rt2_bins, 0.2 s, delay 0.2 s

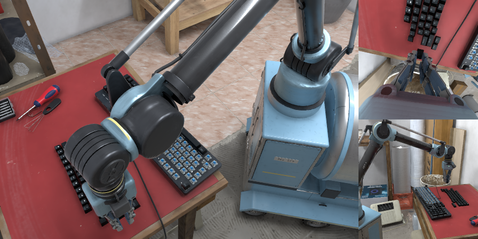R 706 639 77, 0 0 -100, -69 -72 0, 15. Camera 533 871 763, 11 -60 -79, -98 -19 1

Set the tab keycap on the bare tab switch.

0 99 101 129 129 128 131 236
